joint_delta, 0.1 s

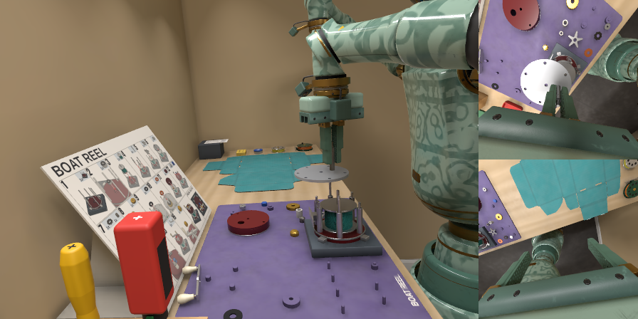R joints 143 52 -97 112 -104 133 -166, 391 -238 371, 0 0 -100, 0 -100 0, 110. L joints 115 66 -94 128 137 -114 33, 399 278 196, 1 0 -100, -91 -41 -1, 9. Torso joints 267. Base. Camera 446 907 358, 21 -95 -24, -98 -19 -10

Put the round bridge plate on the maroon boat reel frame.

L462519524567485508373491 B500500500
